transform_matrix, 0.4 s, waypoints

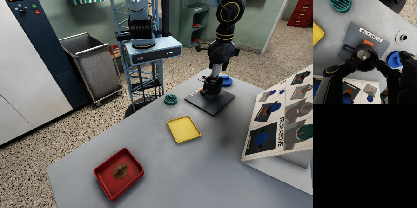R 565 214 127, -4 4 -100, -74 67 5, 23, tips 0 -24 175, 30 102 173, 0 23 177, -30 101 173. Camera 1043 -196 505, -72 18 -67, 30 95 -6
matrix: -0.671 -0.741 -0.038 0.565 -0.742 0.670 0.036 0.214 -0.002 0.052 -0.999 0.127; gripper: 0.023; thumb: 0.000 -0.024 0.175; index: 0.030 0.102 0.173; middle: 0.000 0.023 0.177; ring: -0.030 0.101 0.173

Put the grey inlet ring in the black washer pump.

matrix: -0.670 -0.741 -0.038 0.566 -0.742 0.669 0.035 0.213 -0.001 0.052 -0.999 0.143; gripper: 0.017; thumb: 0.000 -0.024 0.176; index: 0.030 0.124 0.157; middle: 0.000 0.021 0.178; ring: -0.030 0.125 0.156
